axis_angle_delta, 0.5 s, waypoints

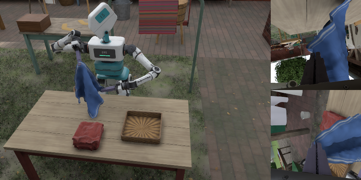R 584 -58 1241, 75 29 -59, -62 -1 -78, 2. L 505 64 952, 17 -97 -20, 99 16 5, 2. Base. Camera 1974 600 2106, -79 -14 -60, -15 99 -3

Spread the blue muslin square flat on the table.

right position: 2.2 -2.9 1.3; rotation: -0.51 -0.52 -0.69 1.3; gripper: 0.0
left position: 3.0 3.0 5.0; rotation: 0.80 -0.49 0.34 14.5; gripper: 0.0
base: 0.0 0.0 0.0
